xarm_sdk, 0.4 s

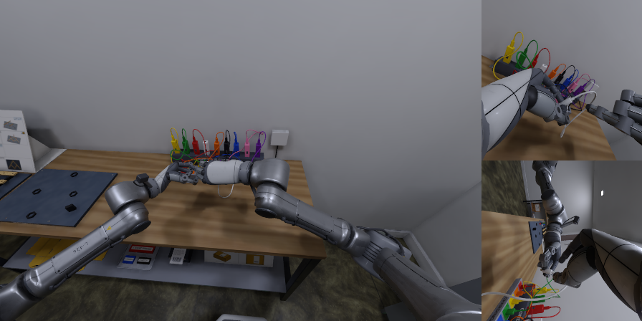R 524 149 228, 63 55 -54, -42 83 36, 13, tips 15 30 135, 16 71 136, 7 47 80, -11 43 72. L 556 188 180, 22 -92 -34, -97 -23 1, 0, tips 18 -41 121, 19 -63 123, 7 -48 68, -11 -47 60. Base. Head 4 42. Camera 137 8 645, 74 5 -67, 7 -100 0
right.set_servo_cartesian([523.9, 149.3, 228.3, 146.1, 49.3, 179.6])
right.set_gripper_position(106)
right.move_thumb(15.2, 30.2, 134.6)
right.move_index(16.4, 71.4, 136.0)
right.move_middle(6.7, 47.5, 80.1)
right.move_ring(-10.5, 42.9, 72.0)
left.set_servo_cartesian([556.1, 188.2, 179.6, 179.1, -70.1, -75.8])
left.set_gripper_position(0)
left.move_thumb(18.2, -41.2, 121.3)
left.move_index(18.8, -63.3, 123.3)
left.move_middle(7.2, -48.4, 67.8)
left.move_ring(-11.5, -46.6, 60.3)
base.move(0.0, 0.0, 0.0)
head.move(4.3, 42.2)

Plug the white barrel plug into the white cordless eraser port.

right.set_servo_cartesian([546.3, 172.8, 209.5, 145.7, 49.5, 179.5])
right.set_gripper_position(107)
right.move_thumb(14.6, 29.7, 134.5)
right.move_index(16.3, 71.0, 135.9)
right.move_middle(6.6, 47.5, 79.5)
right.move_ring(-10.6, 42.9, 71.9)
left.set_servo_cartesian([555.9, 188.2, 179.7, 179.1, -70.1, -75.8])
left.move_thumb(19.2, -49.4, 118.3)
left.move_index(20.2, -53.7, 119.2)
left.move_middle(7.2, -48.1, 68.3)
left.move_ring(-11.5, -46.7, 60.3)
base.move(0.0, 0.2, 0.0)
head.move(4.2, 42.2)
